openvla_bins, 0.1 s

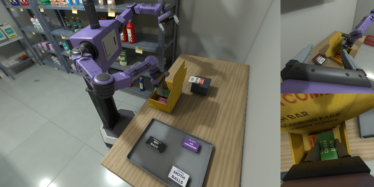R 157 -15 912, 46 78 43, -51 63 -59, 51. L 205 -447 930, 26 83 -50, -89 41 22, 94. Base. Camera 739, -10 -73 -68

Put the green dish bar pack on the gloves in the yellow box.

130 131 129 128 128 128 132 128 128 128 128 128 128 255 128 128 128
